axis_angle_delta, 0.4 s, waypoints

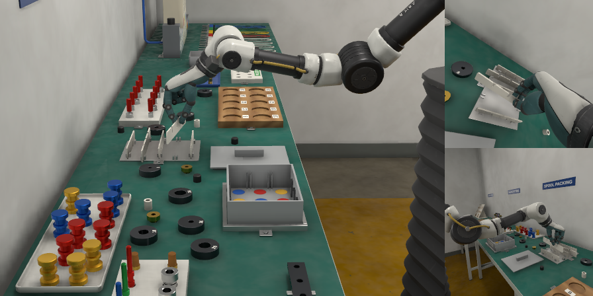R 599 -453 83, 8 -3 -100, 92 -39 9, 0, tips 15 40 124, 24 54 125, 6 53 126, -9 40 58, -21 40 53. Base. Camera 848 1000 551, -22 -91 -35, -97 24 0

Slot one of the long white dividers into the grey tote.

position: -0.6 3.2 1.1; rotation: -0.02 0.02 -1.00 18.4; gripper: 0.0; thumb: 0.1 1.2 -0.4; index: -0.1 -0.5 -0.2; middle: -0.1 -0.7 -0.3; ring: -0.1 0.1 -0.1; little: 0.0 0.1 -0.1
base: 0.0 0.0 0.0
